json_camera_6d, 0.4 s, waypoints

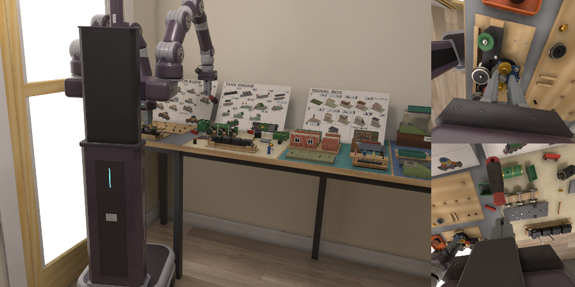R -42 -274 2094, 0 95 32, 92 12 -36, 5. L -368 -113 2093, -4 97 25, 37 -22 90, 22. Base. Camera 507, 3 -97 -26
{"right": {"position": [-0.042, -0.274, 2.094], "rotation": [0.381, -0.296, 0.876, 0.925, 0.117, -0.363], "gripper": 0.005}, "left": {"position": [-0.368, -0.113, 2.093], "rotation": [-0.927, -0.126, 0.354, 0.374, -0.218, 0.901], "gripper": 0.022}, "base": [0.000, 0.000, 0.000]}

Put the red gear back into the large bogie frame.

{"right": {"position": [-0.042, -0.274, 2.094], "rotation": [0.381, -0.297, 0.876, 0.925, 0.117, -0.363], "gripper": 0.000}, "left": {"position": [-0.394, -0.149, 2.138], "rotation": [-0.995, -0.051, 0.082, 0.092, -0.249, 0.964], "gripper": 0.045}, "base": [0.000, 0.000, 0.000]}
